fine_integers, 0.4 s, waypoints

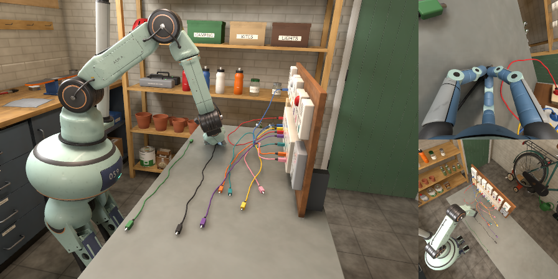R 413 291 17, -4 79 -62, 85 34 39, 5, tips 0 -12 146, 5 3 145, -11 8 146. Base. Camera 621 -855 477, -19 91 -36, 98 22 3
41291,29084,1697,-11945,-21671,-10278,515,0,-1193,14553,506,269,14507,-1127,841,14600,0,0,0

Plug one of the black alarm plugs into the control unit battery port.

41452,29040,4357,-12032,-21671,-10344,0,0,-691,14354,182,101,14352,-513,252,14199,2,17,-1
